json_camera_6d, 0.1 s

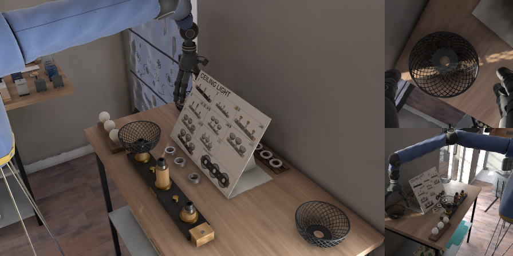R -13 -170 1631, 0 83 55, -48 49 -73, 152, tips 0 -92 176, 15 91 178, -15 91 178. Base. Camera 877, -2 -83 -55
{"arm": {"position": [-0.013, -0.170, 1.631], "rotation": [0.876, 0.265, -0.403, -0.482, 0.485, -0.729], "gripper": 0.152, "thumb": [0.000, -0.092, 0.176], "index": [0.015, 0.091, 0.178], "middle": [-0.015, 0.091, 0.178]}, "base": [0.000, 0.000, 0.000]}

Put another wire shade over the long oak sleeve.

{"arm": {"position": [-0.007, -0.166, 1.643], "rotation": [0.876, 0.260, -0.407, -0.483, 0.497, -0.721], "gripper": 0.152, "thumb": [0.000, -0.092, 0.177], "index": [0.015, 0.091, 0.178], "middle": [-0.015, 0.090, 0.179]}, "base": [0.000, 0.000, 0.000]}
